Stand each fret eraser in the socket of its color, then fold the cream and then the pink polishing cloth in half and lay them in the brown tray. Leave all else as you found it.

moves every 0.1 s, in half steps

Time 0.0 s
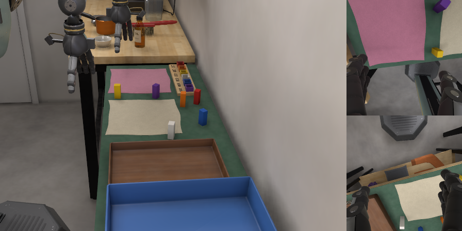C529 R430619530500600500510500599126t500425645i523574647m500574647r477574647e410526462 L453618615499600500490500401126t500576645i523426647m500426647r477426647e398523660

R498498499 L498498499
Li500498499r500498499
Li500490495r500490495
Li500486493r500486493
Li500481489r500481489
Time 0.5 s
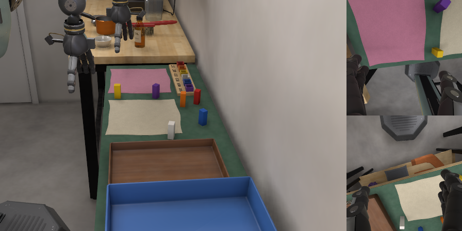C529 R430619530500600500510500599126t500425645i523574647m500574647r477574647e410526463 L453618615499600500490500401126t500576645i523415641m500426647r477415641e398523660

Li500485491r500485491
Li500488492r500488492
Li500491493r500491493
Li500494495r500494495
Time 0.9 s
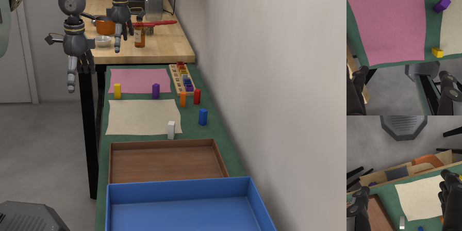C529 R430619530500600500510500599126t500425645i523574647m500574647r477574647e410526463 L453618615499600500490500401126t500576645i523400631m500426647r477400631e398523660

hold
Ri500503499r500503499
Ri500511495r500511495
Ri500520489r500520489
Ri500519489r500519489
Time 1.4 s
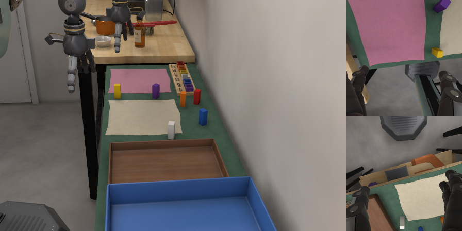C529 R430619530500600500510500599126t500425645i523584642m500574647r477584642e410526463 L453618615499600500490500401126t500576645i523398629m500426647r477398629e398523660

Ri500516489r500516489
Ri500511491r500511491
Ri500507494r500507494
hold
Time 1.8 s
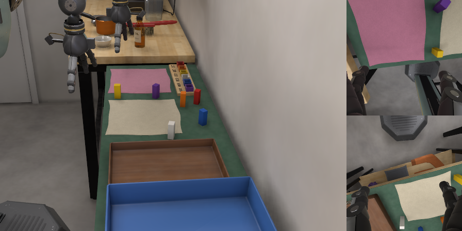C529 R430619530500600500510500599126t500424645i523601630m500574647r477601630e410526463 L453618615499600500490500401126t500576645i523398629m500426647r477398629e398523660

hold
R497500484500498500500t500504500m500496500 L497496497t500496500m500504500
R499502461500496500500t500507500m500493500 L497494497t500493500m500507500
R501502433500494500500t500510500m500491500e478500446 L497492497t500490500m500510500
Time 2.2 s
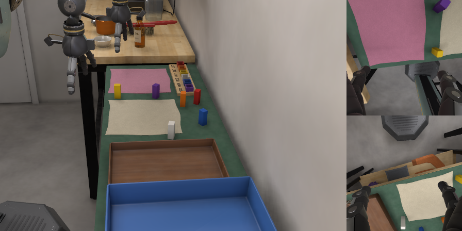C529 R430619527500600499509501600123t500428645i523602629m500569647r477602629e409526459 L453618615499600500490500401124t500572645i523398629m500430647r477398629e398523660

R502504408500492500500t500510500m500490500e457484434 Lt500490500m500510500
R501504393500488500500t500509500m500490500e448486424 Lt500491500m500510500
R501504385499488498500t500508499m500489499e448504415 Lt500492500m500510500
R501504379499488498500t500506499m500489499e444516412 Lt500494500m500511500
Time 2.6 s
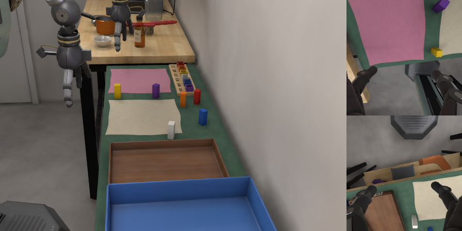C529 R431620505500600500501500600099t500439645i523602629m500557647r477602629e398525442 L453618615499600500490500401100t500561646i523398629m500443647r477398629e398523660

R501504379500488500500t500506500m500489500e442518419 Lt500494499m500511500
R503504378498488501500t500507500m500490500e442522425 Lt500494499m500511500
R502506380498488501500t500508500m500489500e443524436 Lt500493499m500511500
R502506387498488501500t500509500m500489500e444522444 Lt500492500m500511500
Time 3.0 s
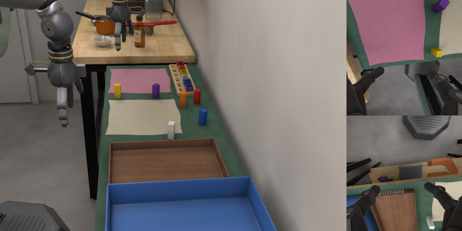C529 R431622479500600501492499600079t500446645i523602629m500543646r477602629e385530425 L453618615499600500490500401079t500554645i523398629m500456647r477398629e398523660

R502504395498488501500t500509500m500495500 Lt500491500m500512500
R501502414498490499500t500509500m500495500 Lt500491500m500512500
R501500439498494499500t500509500m500496500 Lt500491500m500505500
R498500465t500508499 Lt500491500m500505500
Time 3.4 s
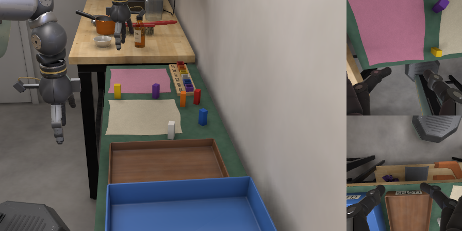C529 R432623460500600501485499599062t500456645i523602629m500536646r477602629e375535417 L453617615499600500490500401058t500544645i523398629m500469647r477398629e398523660

R498500488t500504499 Lt500491500
Rt500504500 Lt500490500
R499498502500500500500t500501500m500499500 Lt500499499m500503499
Rt500507499i500498502m500488498r500498502 Lt500491498i500503502m500515496r500503502
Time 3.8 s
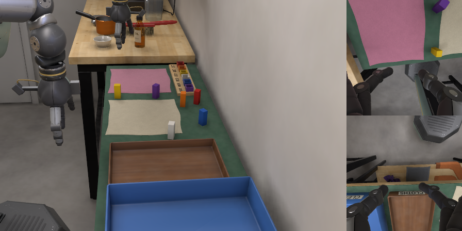C529 R432623458500600500484500599056t500461645i523602629m500534647r477602629e375535416 L453618615499600500490500401046t500535645i523398629m500472647r477398629e398523660

Rt500501500i500501500m500499500r500501500 Lt500498500i500500499m500499500r500500499
Rt500504500m500497500 Lt500496501i500499499m500496501r500499499
Rt500501501m500505501 Lt500498501
R496496501 L496498501
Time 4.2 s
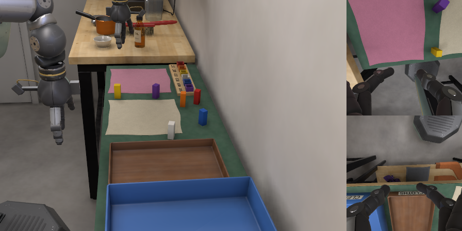C529 R432623458500600500485500599048t500464645i523603629m500530646r477603629e375535416 L453618615499600500490500401041t500532645i523397629m500473647r477397629e398523660

hold
Rm500502500
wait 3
L496498501
L493498504498496501500
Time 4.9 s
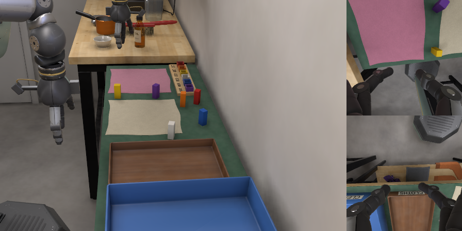C529 R432623458500600500485500599052t500465645i523603629m500534647r477603629e374535416 L453617615499600500490500401041t500531645i523397629m500472647r477397629e397523660

L490500509498492501500
L488500514497488503500e492500509
L484500517495486504500e486500510
L482500518493482504500e482504516
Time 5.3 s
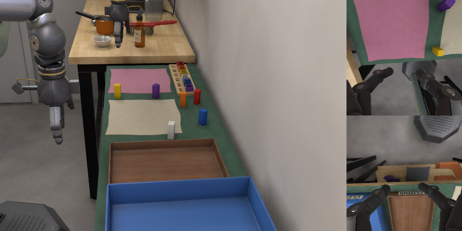C529 R432623458500600500485500599052t500465645i523603629m500534647r477603629e374535416 L450618618497600497498497400041t500531645i523397629m500472647r477397629e395523663

L479502519491480505500e479508521
L475502522491476505500e475508522
L471504523492474507500e472512525
L471504523490472507500e471514528
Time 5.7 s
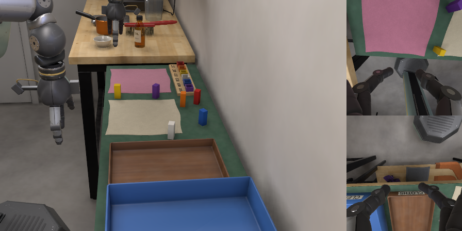C529 R432623458500600500485500599052t500465645i523603629m500534647r477603629e374535416 L445619622494599490516491402041t500531645i523397629m500472647r477397629e388526669

L473504523488470508500e467516529
L473504523488470508500e466518527
L475504522487468506500e464520527
L481504520487468506500e464520527
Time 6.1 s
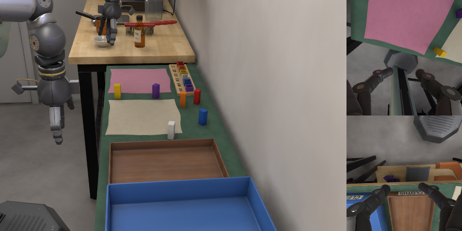C529 R432623458500600500485500599052t500465645i523603629m500534647r477603629e374535416 L441620626492598480535484408041t500531645i523397629m500472647r477397629e380530675

L483504520487468504500e468526524
L485504519489468503500e464532527
L489506518489468503500e466532525
L490508516487470504500e470536524
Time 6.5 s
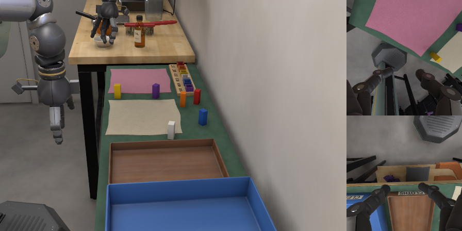C529 R432623458500600500485500599052t500465645i523603629m500534647r477603629e375535416 L438621630496595468560476423041t500531645i523397629m500472647r477397629e371537682

L493508511485470505500e475538520
L495510504485470507500e477542521
L495512497485470507500e480546518
L495514491483472507500
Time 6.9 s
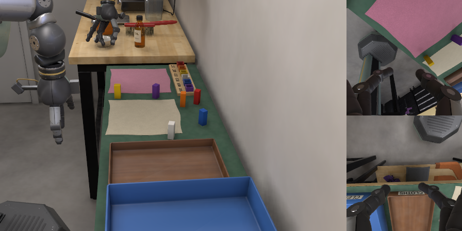C529 R432623459500600500485500599052t500465645i523603629m500534647r477603629e375535416 L437623631501590457576472442041t500531645i523397629m500472647r477397629e365547687

L497516482482474510500
L498516473480476510500e497558511
L500516465481478512500e503564511
L504514457481480512500e511564507
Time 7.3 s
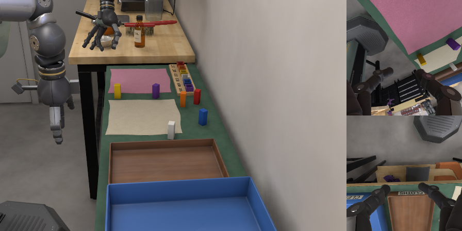C529 R432623459500600500485500599052t500465645i523603629m500534647r477603629e375535416 L437627625503583445587471461041t500531645i523397629m500472647r477397629e364559690

L504514451481484514500e520560502
L506510442481486514500e529560500
L506508438484488515500e532560497
L507504433486492515500e539554492
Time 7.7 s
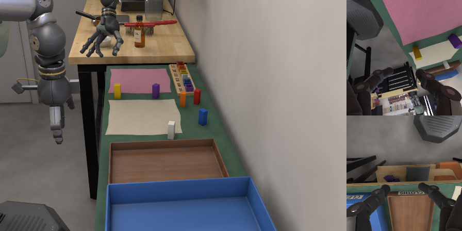C529 R432622459500600500485500599052t500465645i523603629m500534647r477603629e375535416 L439629613501575434594477475041t500531645i523397629m500472647r477397629e369571690

L504504430486496517500e548548488
L504498424488498516500e554536484
L502496422493498517500e559530480
L502492424496500516500e562524475
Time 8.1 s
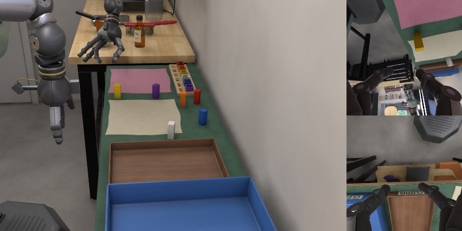C529 R432623459500600500485500599052t500465645i523603629m500534647r477603629e375535416 L440630597493569428597487478041t500531645i523397629m500472647r477397629e379579686

L499492427498502515500e563516473
L497490428502502514500e564504470
L494490433506504513500e566492468
L493488435508504512500e567484465
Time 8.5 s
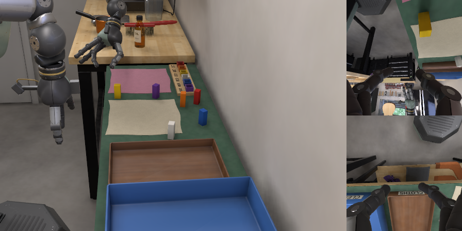C529 R432623458500600500485500599052t500465645i523603629m500534647r477603629e375535416 L440628581484569430597499476041t500531645i523397629m500472647r477397629e393580680

L493490442512502511500e564478464
L491490450514502511500e558468464
L492492459517502507500e553464461
L494492464518500505500e549458462
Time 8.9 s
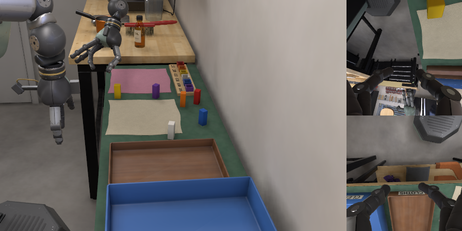C529 R432623458500600500485500599052t500465645i523603629m500534647r477603629e374535416 L439626571477575438596509475041t500531645i523397629m500472647r477397629e405574673

L493494471520500504500e545450463
L496494478522498504500e540444459
L500496487523496501500e534444459
L502494493525494501500e530440460
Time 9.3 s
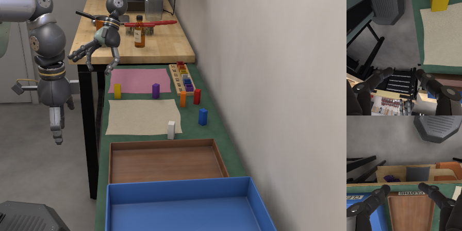C529 R432623458500600500485500599052t500465645i523603629m500534647r477603629e374535416 L439626566476583450596515479041t500531645i523397629m500472647r477397629e414562665

L502496499525492499500e523442460
L506494507524492497500e516440464
L510494512524492495500e512438463
L511492516524490495500e508440464
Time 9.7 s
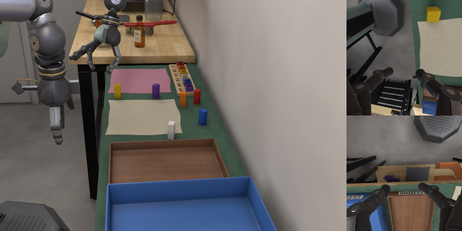C529 R432623458500600500485500599052t500465645i523603629m500534647r477603629e374535416 L440625567480592465598517487041t500531645i523397629m500472647r477397629e417549657

L511490517523488493500e504444465
L515490521523488493500e501446468
L515488523521488492500e497448470
L516486525519488492500e494450473
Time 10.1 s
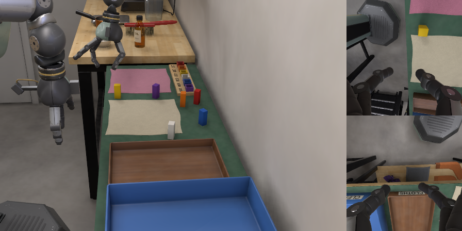C529 R432623458500600500485500599052t500465645i523603629m500534647r477603629e374535416 L444623572487597480599513499041t500531645i523397629m500472647r477397629e417537651

L514486527519488492500e492454473
L514486525517488493500e493460475
L513486523514488492500e491464478
L511486522512490492500e490468480
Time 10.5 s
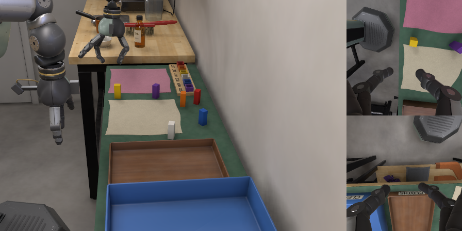C529 R432623458500600500485500599052t500465645i523603629m500534647r477603629e374535416 L448621578494599491599507509041t500531645i523397629m500472647r477397629e414528647

L511488522511490495500e490472482
L508488519509492495500e493476485
L507488515507494494500e494482487
L504492513507496496500e497486489
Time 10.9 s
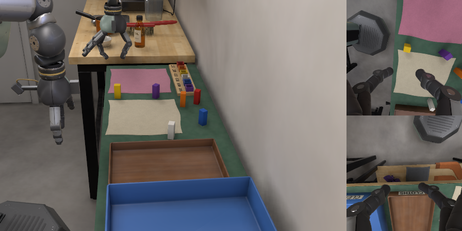C529 R432623458500600500485500599052t500465645i523603629m500534647r477603629e374535416 L450618582499600498599502516041t500531645i523397629m500472647r477397629e412523644

L503494510505496496500e499490490
L502494506
hold
hold
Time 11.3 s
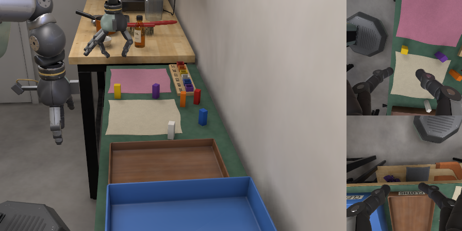C529 R432623458500600500485500599052t500465645i523603629m500534647r477603629e374535416 L451618583500600500598500517041t500531645i523397629m500472647r477397629e411521643

hold
B506497500
B517490501
B530482503
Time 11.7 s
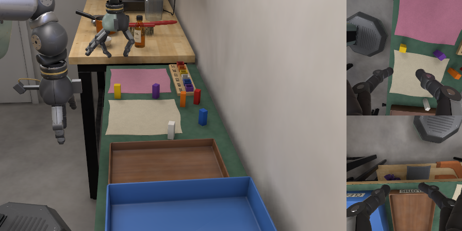C529 R435622456501600500484500599052t500465645i523603629m500534647r477603629e378535414 L454617581501600499598499518041t500531645i523397629m500472647r477397629e414521641

B539477504
B545474504
B543475504
B535480503
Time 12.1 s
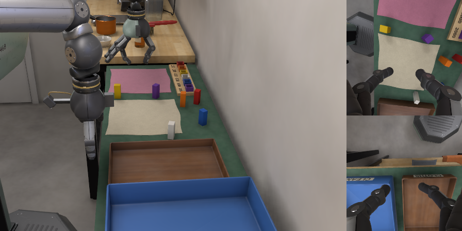C529 R456624443499600501483499599052t500465645i523603629m500534647r477603629e396535402 L473618568499600500598501519041t500531645i523397629m500472647r477397629e430521630

B524486502
B511494501
hold
hold
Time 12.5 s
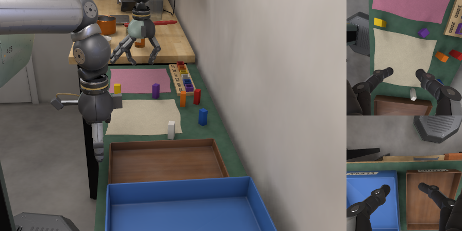C529 R459622442500600500483500599052t500465645i523603629m500534647r477603629e402535398 L476617567500600500598500519041t500531645i523397629m500472647r477397629e435521627

L499500502
hold
hold
hold
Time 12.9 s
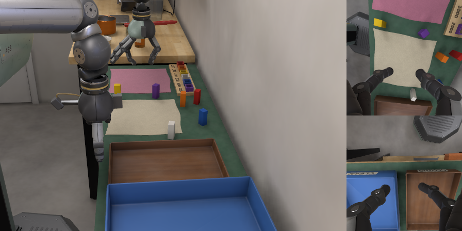C529 R459623441500600500483500599052t500465645i523603629m500534647r477603629e402535398 L476618567500600500598500519041t500531645i523397629m500472647r477397629e435521626

hold
hold
hold
L509506481500504500500
